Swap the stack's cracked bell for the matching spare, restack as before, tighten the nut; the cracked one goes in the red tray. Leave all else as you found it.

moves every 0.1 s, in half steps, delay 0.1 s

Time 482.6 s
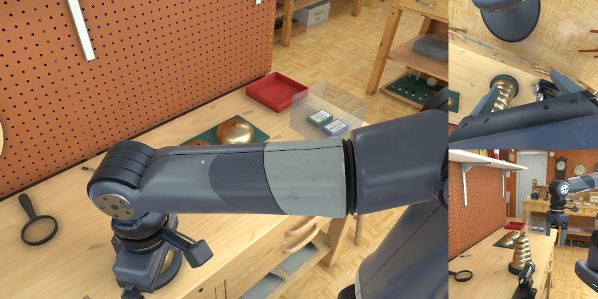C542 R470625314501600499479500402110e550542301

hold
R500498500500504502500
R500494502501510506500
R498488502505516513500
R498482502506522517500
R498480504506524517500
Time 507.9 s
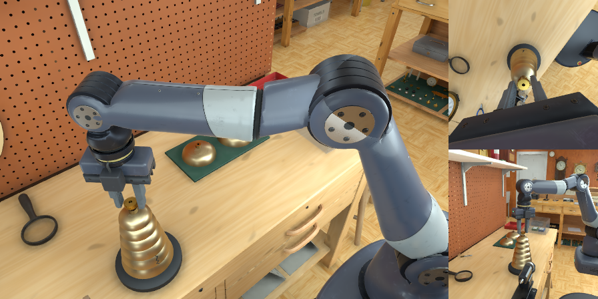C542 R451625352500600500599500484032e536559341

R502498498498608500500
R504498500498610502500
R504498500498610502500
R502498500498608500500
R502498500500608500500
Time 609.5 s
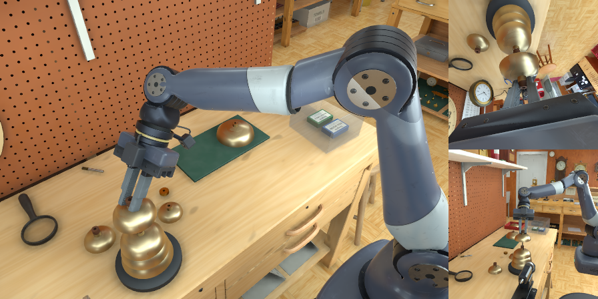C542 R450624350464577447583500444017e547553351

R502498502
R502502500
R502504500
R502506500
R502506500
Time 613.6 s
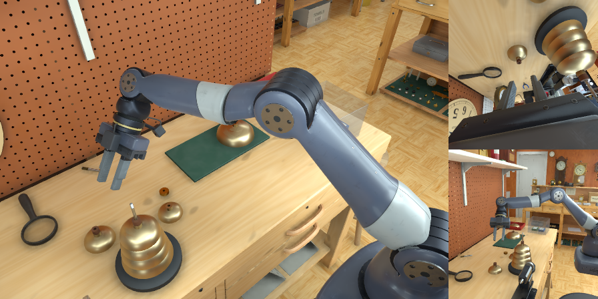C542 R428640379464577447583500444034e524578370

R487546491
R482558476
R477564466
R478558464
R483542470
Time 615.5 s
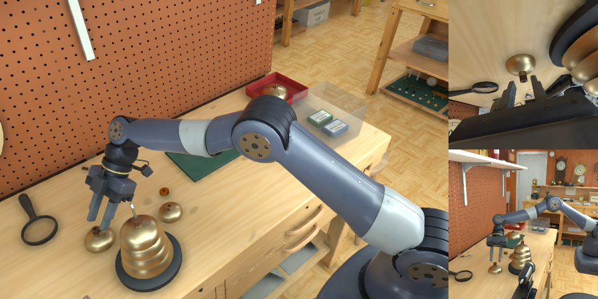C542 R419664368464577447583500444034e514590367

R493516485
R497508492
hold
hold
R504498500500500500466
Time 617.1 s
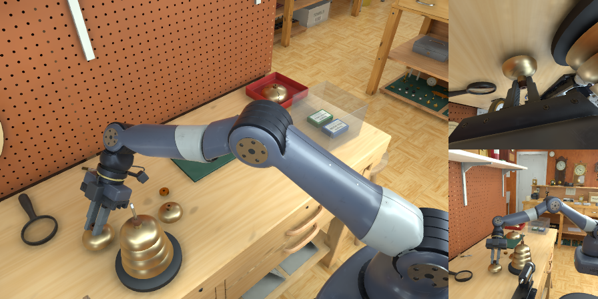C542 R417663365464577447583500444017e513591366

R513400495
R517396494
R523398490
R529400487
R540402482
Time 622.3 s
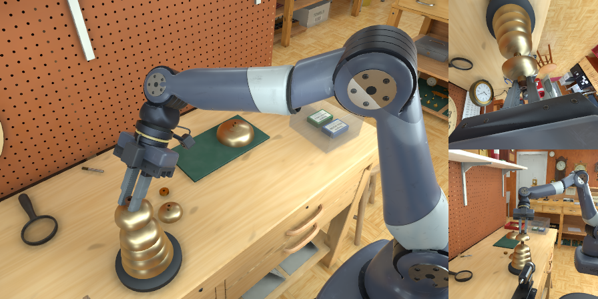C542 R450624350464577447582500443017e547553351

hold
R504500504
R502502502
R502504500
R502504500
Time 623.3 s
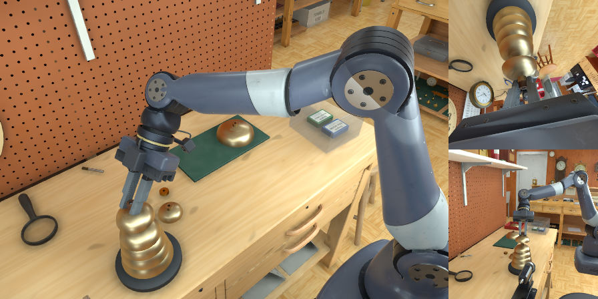C542 R450627350464577447582500443017e546554351

R502506500
R502504500
hold
hold
R502510500
R502522500
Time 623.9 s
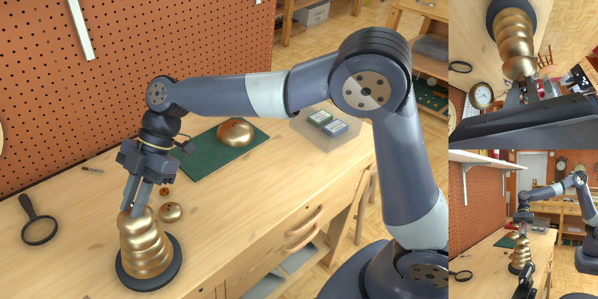C542 R450628350464577447582500443017e545554352

R502522500
R502514500
R502506500
hold
R502500500
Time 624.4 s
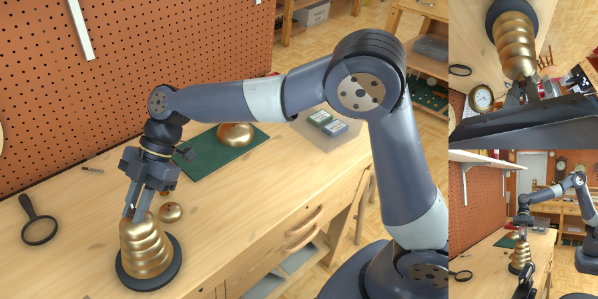C542 R450633350464577447582500443017e544555352

hold
R502500500500500500517
hold
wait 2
R504496502
R509486511
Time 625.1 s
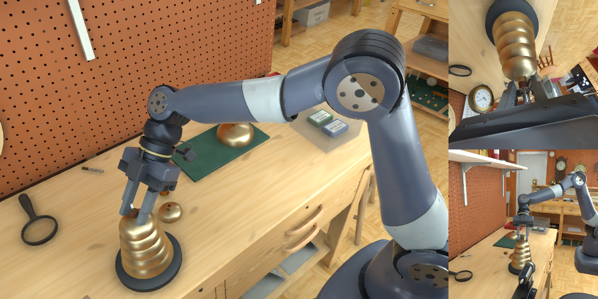C542 R450633350464577447582500443034e544555352

R516474520
R519478532
R520494542
R523520553
R524542565
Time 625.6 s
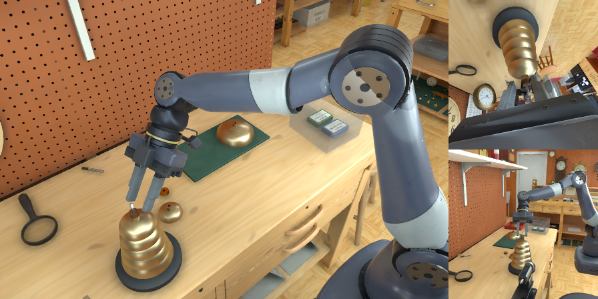C542 R453630357463577447582500443034e546554354

R521558569
R519566570
R517570570
R517570568
R518566562
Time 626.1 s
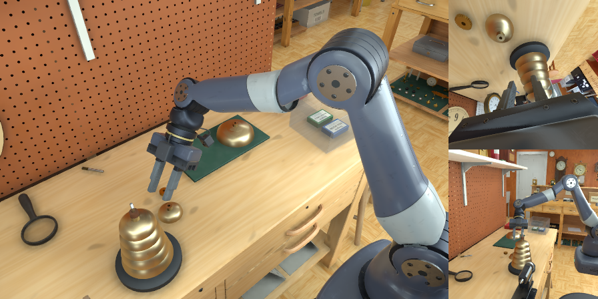C542 R458646376464576447582500443034e542561365

R516558558
R513544546
R509528529
R507514515
hold
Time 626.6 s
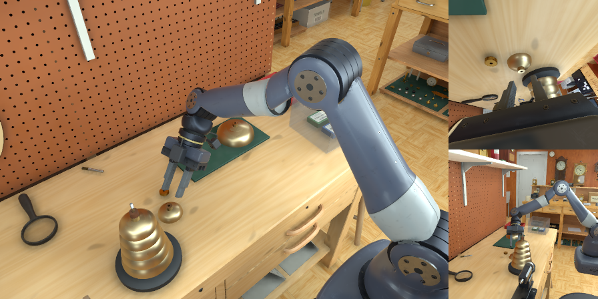C542 R462660390463576447582500443034e538569376

hold
hold
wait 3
R497510492
R492520483
R488526479
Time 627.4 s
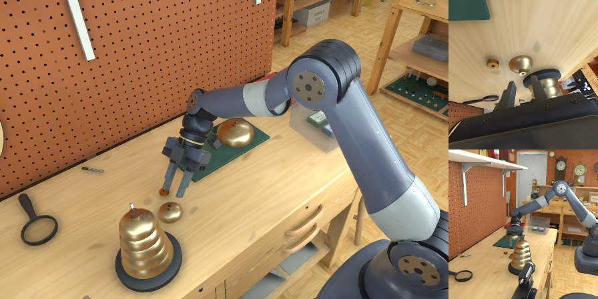C542 R461662390463576447582500443034e538569376

R488526481
R490524483
R491518487
R497508492
hold
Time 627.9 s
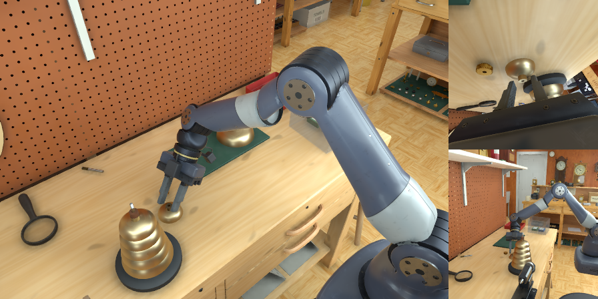C542 R458669385464577447582500443034e534572375

hold
R502498500500500500466
hold
hold
hold
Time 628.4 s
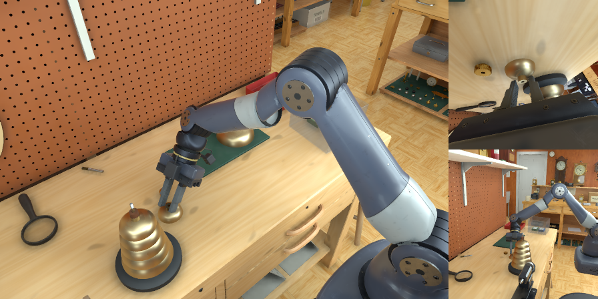C542 R458669384464577447582500443020e533572375

hold
hold
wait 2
R502474500
R502448498
R502422496
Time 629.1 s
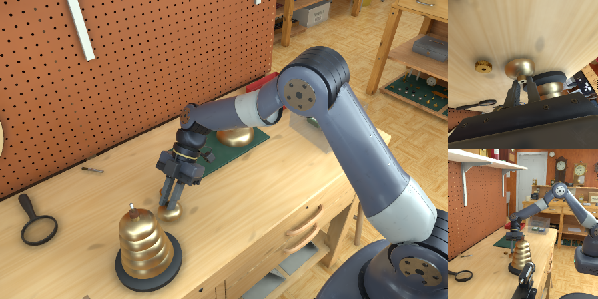C542 R458665384464577447582500443017e534571375

R503406492
R501396488
R498396482
R497394474
R496396465
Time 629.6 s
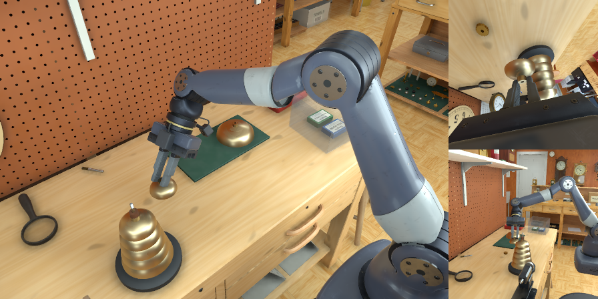C542 R457640381464577447582500443017e542562368

R491404451
R488412438
R485428426
R482446418
R482466420
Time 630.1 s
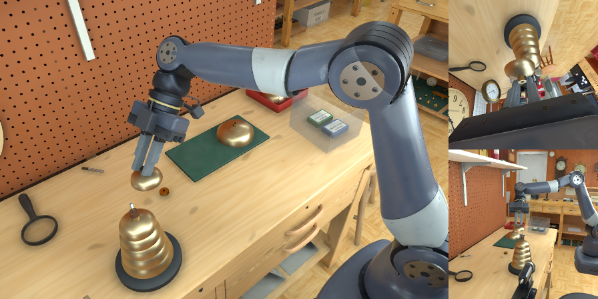C542 R453617365464577447582500443017e547555357

R487482432
R491498453
R495510471
R498524484
R501530494
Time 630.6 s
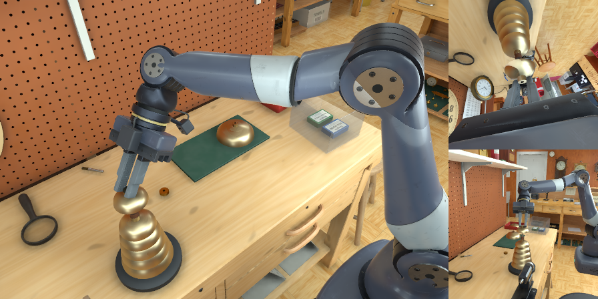C542 R450616351464577447582500443017e548553351

R502520498
hold
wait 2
R502500500
R502504500
R504508500
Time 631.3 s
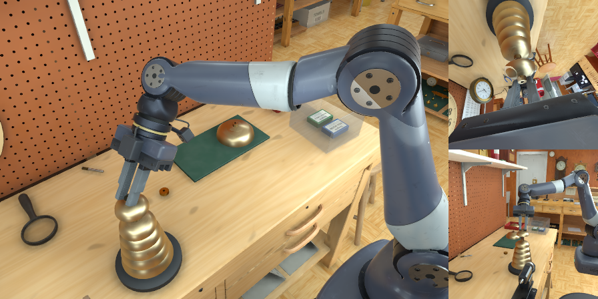C542 R450620350464577447582500443017e547553351

R504508500
R502508502
R502508500
R502508500
R504508500
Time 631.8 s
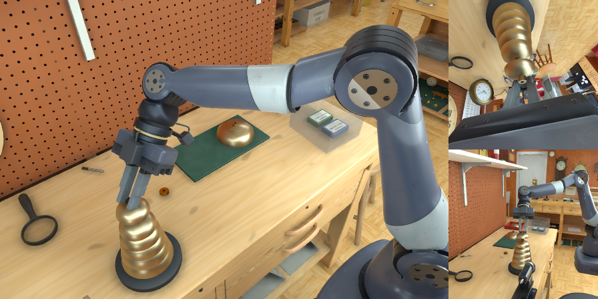C542 R450622350464577447582500443017e547553351

R504508500
R502506500
R502506500
R502508500
R502508500
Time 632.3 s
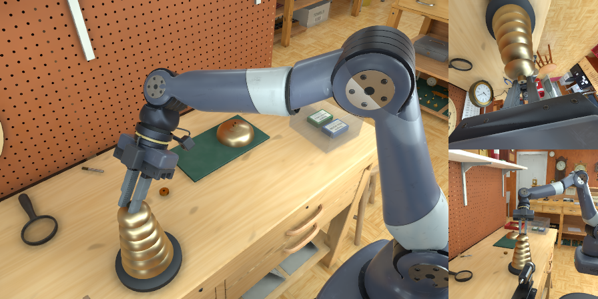C542 R450625350464577447582500443017e546554351

R502508500
R502506500
hold
hold
R502498500
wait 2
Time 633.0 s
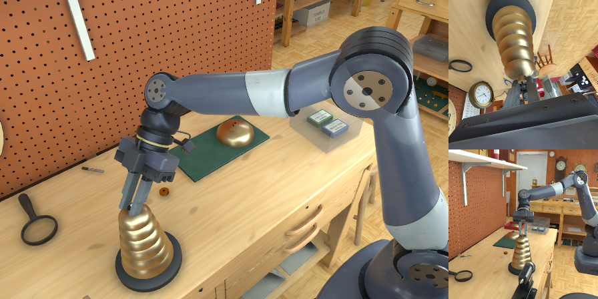C542 R450627350464577447582500443017e546554351

hold
R502498500500500500517
hold
hold
hold
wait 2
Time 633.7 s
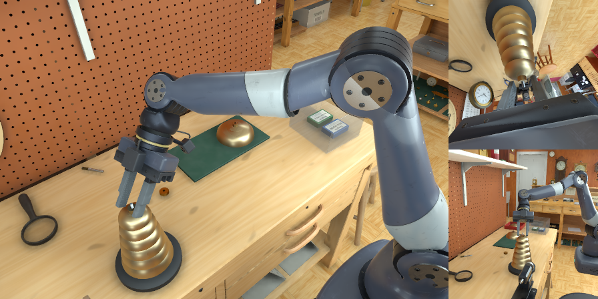C542 R450627350464577447582500443034e546554351

R506494505
R513484513
R518476524502498500500
R517482532504494498500
R514500536509488495500
R512516543513482493500
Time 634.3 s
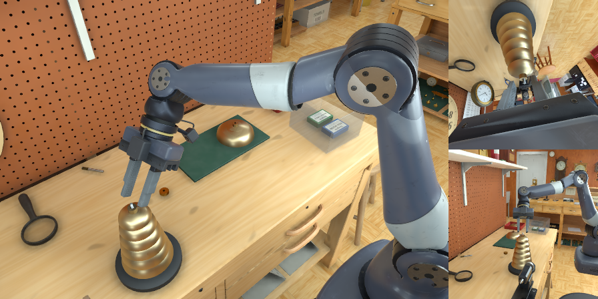C542 R452623355465578447584500445034e547554353

R509528549515478491503
R507538549517474490500
R505544549521472492500
R505546549521472494500
R505546549521474494500
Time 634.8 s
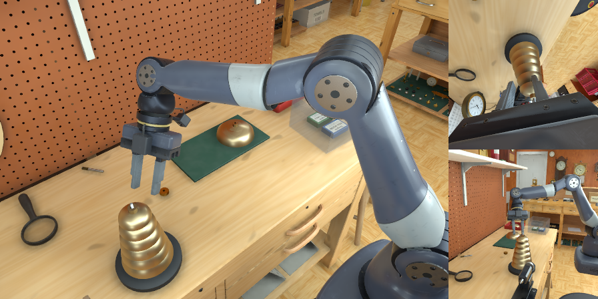C542 R454632368483587454594500465037e539560359

R503546549521474494500
R501546550522472496500
R501546550522474496500
R503546551522474498500
R501544548522474500500
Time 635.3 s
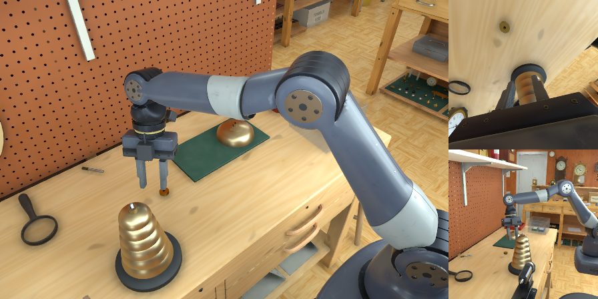C542 R454645382497595470600500491037e530569363

R501544550522472500503
R501544550522472500500
R499542548522474502500
R499542546520476504500
R500536540517478506500
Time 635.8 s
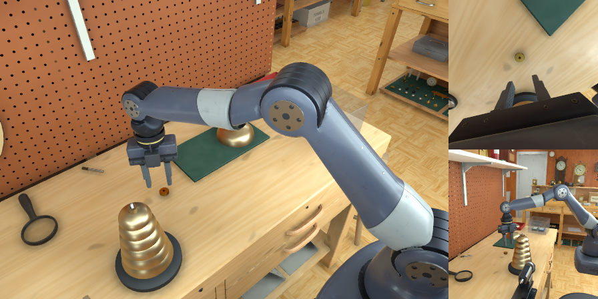C542 R454658395502599490599500517040e525574366

R499524528514484503500
R500512518508490503500
R501506508
hold
hold
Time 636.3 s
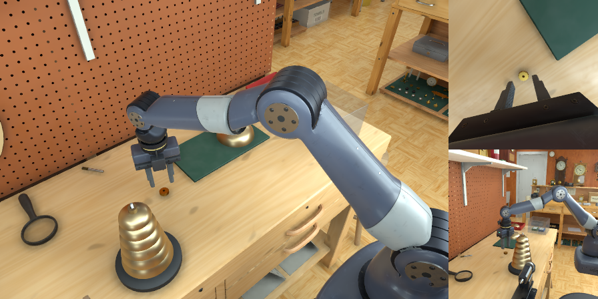C542 R453665403500600500595500530040e524576367

hold
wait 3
R502510500
R502526500
R502534500
R502534498
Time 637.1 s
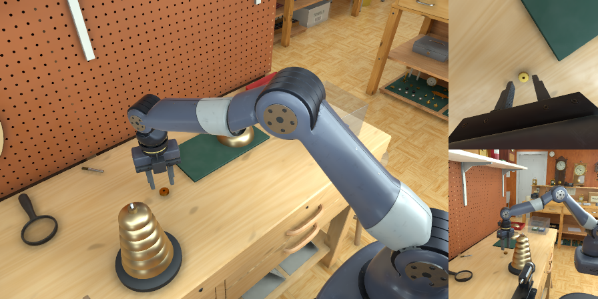C542 R453668402500600500595500530040e524577367

R502530498
R502522500
R502510500
hold
hold
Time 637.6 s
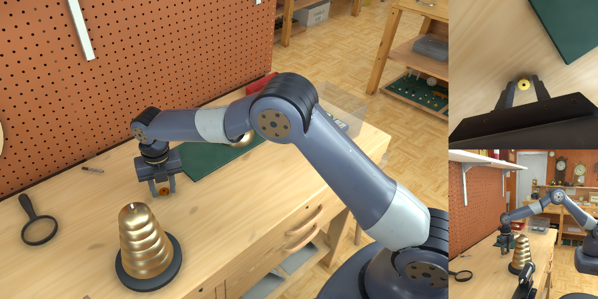C542 R453675402500600500595500530040e522580368

R504498500502500500476
hold
R502498498500500500500
hold
R502498500
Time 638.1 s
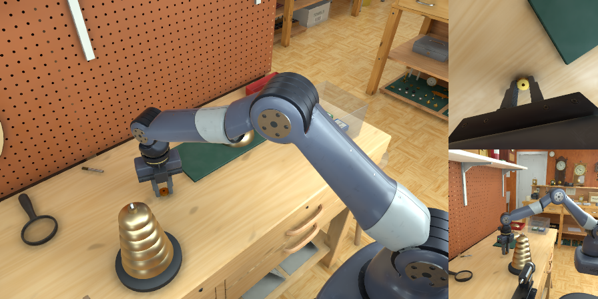C542 R453675402500600500595500530024e522579368

hold
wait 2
R502476500
R502450498
R503422494500498500500
R503406492500496500500
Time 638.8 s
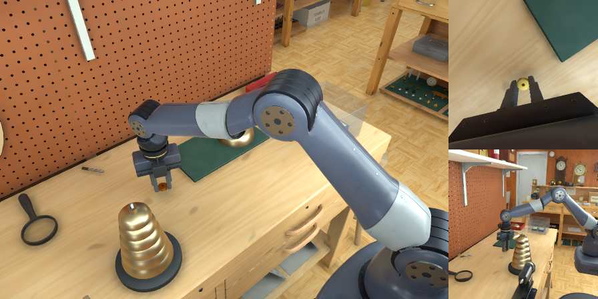C542 R453666402500600500595500531024e524576366

R503394486500492500500
R504394480500490500500
R503398472500486500500
R500398462500480500500
R501406450500476500500
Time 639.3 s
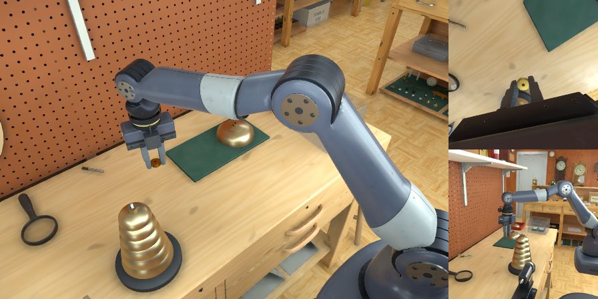C542 R453640397500600500592500540024e529569362

R502414442500472500500
R501426434498468500500
R499440432498464498500
R499454432500464500500
R499466430500464500500
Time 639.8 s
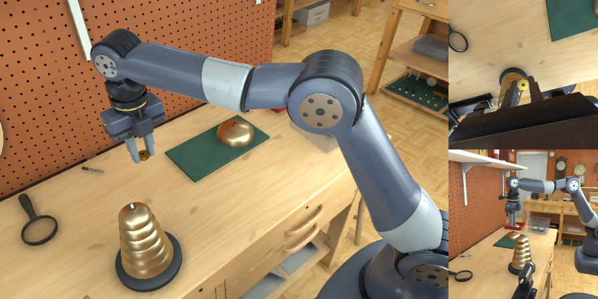C542 R452620380500600500575500566024e533563354

R501474430500464500500
R501482432500466500500
R499488432500466500500
R499492436500466500500
R500498446498472500500
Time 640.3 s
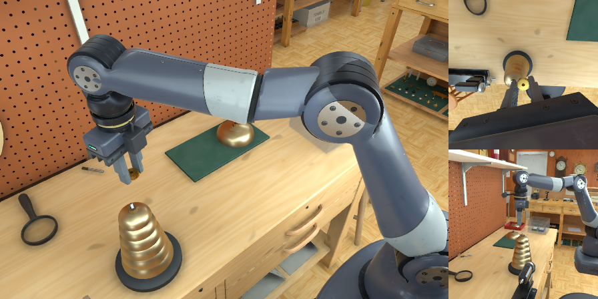C542 R451615360500600501549499587024e535559345

R502506460498480500500
R500516476500486500500
R501522488500492500500
R503516494
R502504498
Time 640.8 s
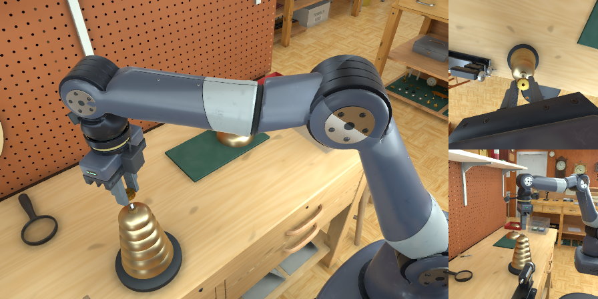C542 R451619352500600500535500594024e535559341

hold
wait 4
R502500500
R502504500
R504508500
R504508500
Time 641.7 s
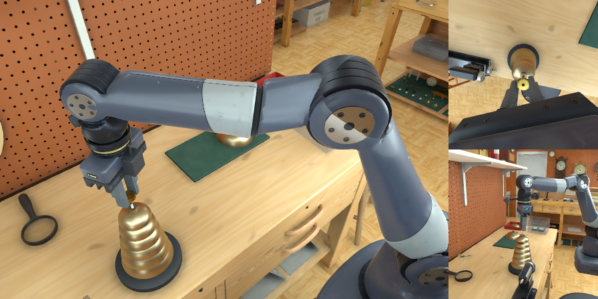C542 R451620352500600500535500594024e535559341

R502508500
R502508500
R502508500
R502508500
R502508500
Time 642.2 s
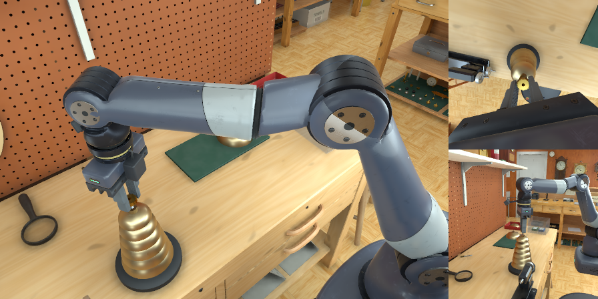C542 R451623352500600500535500593024e535559341

R502508500
R502506500
hold
hold
R502502500500546502500
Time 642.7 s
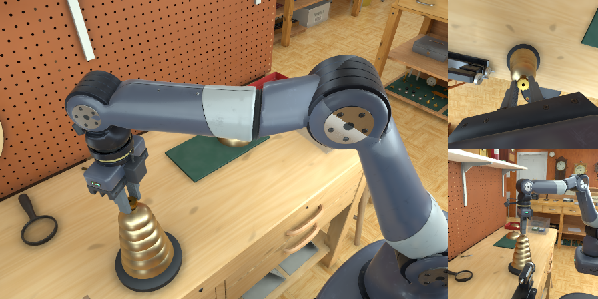C542 R451624352500600500536500593024e535559341

R502502500500592502500
R502502500498610502500
R502502498498608502500
R502502498498610502500
R502502498498612502500
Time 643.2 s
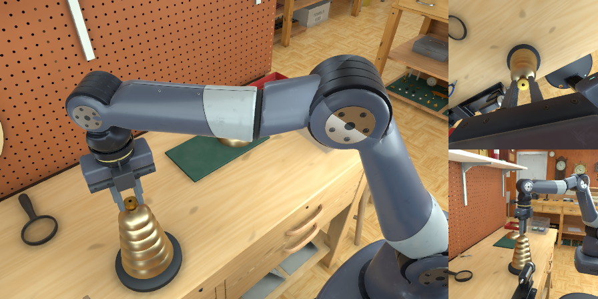C542 R451624352500600501594500534024e535559341

R502502498498610502500
R502502498498612502500
R502502498498612502500
R500502498498612502500
R500502498498610502500
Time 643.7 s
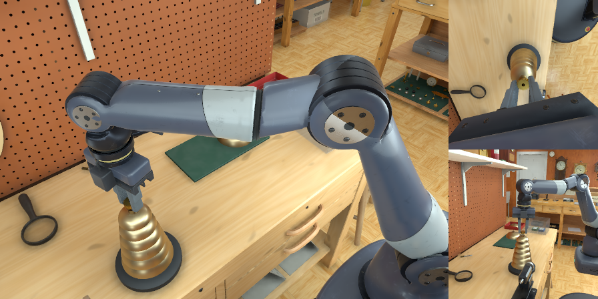C542 R451624352500600500577500437024e535559341

R500502498498612502500
R500502500498610502500
R500502500500610502500
R500502500500608502500
R500502500498610502500
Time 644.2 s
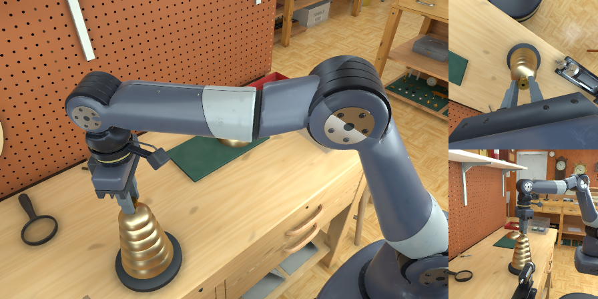C542 R451624352501600500484501401024e535559341

R500502500498612502500
R500502500500612502500
R500502500500610502500
R500502500500612504500
R500502500500612504500
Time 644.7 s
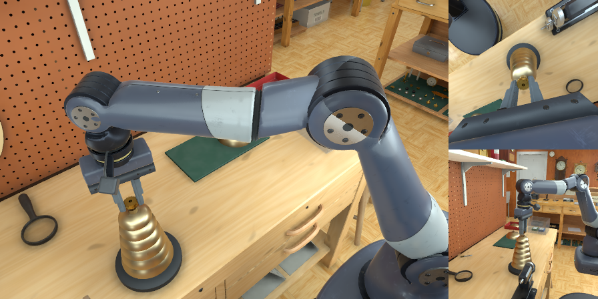C542 R451624352501600500407501463024e535559341

R502502500498612504500
R502502500498610502500
R502502500498612502500
R502502500500608502500
R502502500500612502500
